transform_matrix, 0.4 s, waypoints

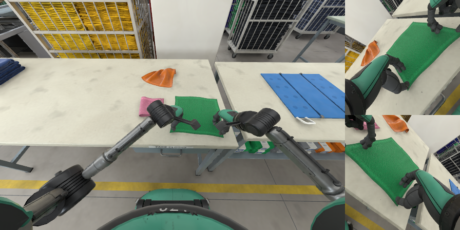R 415 -211 831, 1 0 -100, 99 14 1, 36, tips 15 21 124, 24 72 125, 6 72 125, -10 40 66, -22 39 60. L 433 -16 832, 1 0 -100, -93 36 0, 36, tips 15 -22 124, 24 -72 125, 6 -73 125, -10 -40 66, -22 -39 59. Base. Head 0 45. Camera 137 0 1283, 61 0 -79, 0 -100 0
right matrix: -0.143 0.990 0.005 0.415 0.990 0.143 0.003 -0.211 0.002 0.006 -1.000 0.831; gripper: 0.036; thumb: 0.015 0.021 0.124; index: 0.024 0.072 0.125; middle: 0.006 0.072 0.125; ring: -0.010 0.040 0.066; little: -0.022 0.039 0.060
left matrix: -0.358 -0.934 0.005 0.433 -0.934 0.358 0.002 -0.016 -0.003 -0.004 -1.000 0.832; gripper: 0.036; thumb: 0.015 -0.022 0.124; index: 0.024 -0.072 0.125; middle: 0.006 -0.073 0.125; ring: -0.010 -0.040 0.066; little: -0.022 -0.039 0.059
base: 0.000 0.000 0.000
head: 0.001 0.779

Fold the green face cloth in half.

right matrix: -0.143 0.990 0.005 0.415 0.990 0.142 0.004 -0.212 0.003 0.006 -1.000 0.816; index: 0.024 0.073 0.125; ring: -0.010 0.040 0.067; little: -0.021 0.040 0.060
left matrix: -0.354 -0.935 -0.004 0.434 -0.935 0.354 -0.002 -0.016 0.003 0.003 -1.000 0.818; thumb: 0.015 -0.021 0.124; index: 0.024 -0.073 0.125; ring: -0.010 -0.040 0.067; little: -0.021 -0.039 0.059
